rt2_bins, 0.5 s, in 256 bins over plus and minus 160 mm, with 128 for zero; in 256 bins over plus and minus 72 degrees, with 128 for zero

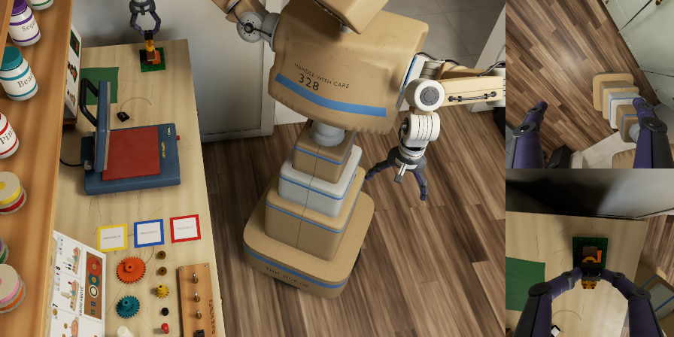R -49 -767 124, 0 1 -100, -59 81 0, 25, tips 0 -18 145, 0 23 146. L 351 278 273, 0 0 -100, 0 -100 0, 126, tips 0 75 146, 0 -74 147. Base. Camera 1201 251 1356, -55 -25 -80, -43 90 1

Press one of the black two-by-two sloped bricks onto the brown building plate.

0 129 127 123 128 128 128 236 128 128 128 128 128 128 128 128 128 128 128 128 0 128 128 128 128 128 128 128 128 128
